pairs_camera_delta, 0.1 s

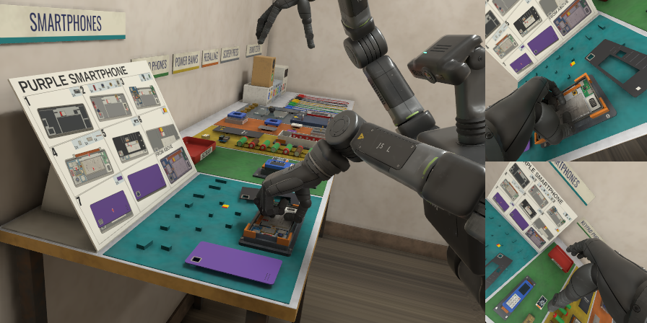R 102 -282 989, -9 94 32, -100 -10 0, 96, tips 15 -12 123, 21 106 124, 4 106 125, -13 107 122, -28 104 102. L 70 118 819, -10 94 33, 97 17 -20, 6, tips 17 -32 105, 18 -62 106, 6 -43 72, -10 -40 65, -21 -39 58. Base. Camera 386, 9 -94 -32

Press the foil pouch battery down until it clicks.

R: position x=+0 y=-1 z=+0 rotation rx=+0.0 ry=+0.0 rz=+0.1 | L: position x=+2 y=+0 z=+0 rotation rx=-0.3 ry=+0.3 rz=-0.4 grip=-3 thumb thumb_x=+1 thumb_y=-2 thumb_z=+0 index index_x=+0 index_y=+2 index_z=+0 middle middle_x=+0 middle_y=+0 middle_z=-3 ring ring_x=+0 ring_y=+0 ring_z=-3 little little_x=+1 little_y=+0 little_z=-2 | base forward=+0 left=+0 turn_left=+0.0
